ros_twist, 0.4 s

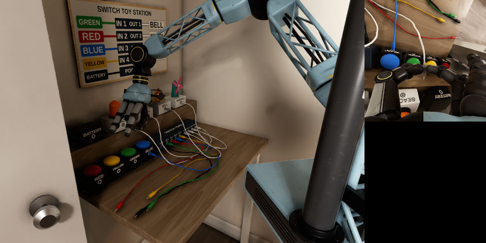R 504 531 179, -27 15 -95, -82 48 31, 3, tips 0 -16 159, 30 105 171, 0 11 161, -30 108 170. Base. Camera -346 504 528, 92 -17 -35, -18 -98 0

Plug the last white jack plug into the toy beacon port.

twist: {linear: {x: 0.118, y: 0.024, z: -0.021}, angular: {x: 0.08, y: 0.10, z: -0.56}}
gripper: {position: 0.000}
thumb: {thumb_x: 0.000, thumb_y: 0.005, thumb_z: -0.003}
index: {index_x: 0.000, index_y: -0.005, index_z: 0.003}
middle: {middle_x: 0.000, middle_y: -0.007, middle_z: -0.006}
ring: {ring_x: 0.000, ring_y: -0.002, ring_z: 0.004}
cmd_vel: {linear: {x: 0.000, y: 0.000}, angular: {z: 0.000}}
